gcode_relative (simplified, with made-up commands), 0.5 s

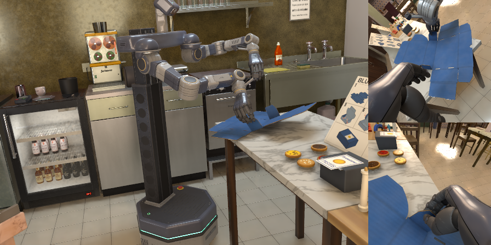R 585 -112 893, 47 4 -88, 8 -100 0, 0, tips 16 44 122, 22 56 124, 4 54 124, -12 53 121, -28 55 109. L 442 292 1022, 0 0 -100, -50 87 0, 88, tips 15 5 124, 21 -98 125, 4 -98 125, -12 -99 122, -28 -98 106. Base. Camera 1131 -1536 1335, -53 80 -28, 85 53 -8

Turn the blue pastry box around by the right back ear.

T1 G91 G1 X-1.6 Y-7.6 Z-1.7 A-0.1 B-0.1 C3.1 S0.0
T1 M100 (index) 0.5 -1.2 -1.0
T2 G91 G1 X0.0 Y0.0 Z0.0 A0.0 B0.0 C0.0 S87.7
